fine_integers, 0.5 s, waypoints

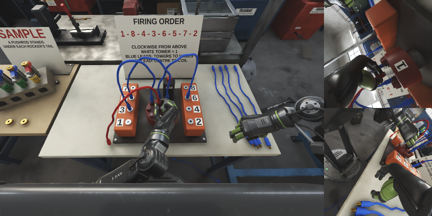R 277 -322 911, 1 -1 -100, 0 100 -1, 40, tips 15 19 124, 24 74 125, 6 74 125, -10 40 66, -21 39 59. L 379 4 1005, 90 41 -16, -42 91 -1, 8, tips 14 -34 124, 24 -57 126, 5 -57 125, -10 -43 56, -22 -41 51. Base. Head 0 57. Camera 88 -5 1429, 54 0 -84, 0 -100 0
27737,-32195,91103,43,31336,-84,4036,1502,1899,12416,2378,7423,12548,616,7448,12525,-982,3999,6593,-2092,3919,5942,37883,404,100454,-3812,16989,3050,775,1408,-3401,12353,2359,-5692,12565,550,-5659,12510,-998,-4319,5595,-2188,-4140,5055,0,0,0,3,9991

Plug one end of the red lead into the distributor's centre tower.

27794,-32149,91106,40,31340,-92,4038,1504,1929,12401,2393,7485,12512,619,7440,12522,-989,3990,6589,-2060,3917,5940,37680,1145,98159,-3750,17244,3281,0,2149,-7706,9830,1853,-3203,11274,455,-3325,11071,-1009,-4341,5586,-2149,-4142,5048,7,-5,-4,-1,9990
